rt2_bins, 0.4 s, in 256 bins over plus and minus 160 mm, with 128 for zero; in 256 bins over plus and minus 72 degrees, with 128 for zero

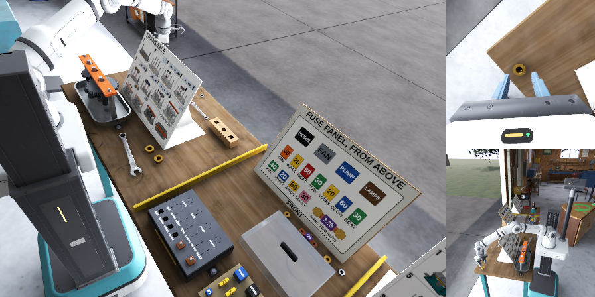R 472 -595 64, 0 1 -100, -91 41 0, 45. Base. Camera -777 -122 774, 56 -43 -71, -49 -86 13

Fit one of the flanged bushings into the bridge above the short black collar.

0 128 126 122 128 128 128 151 128 128 128
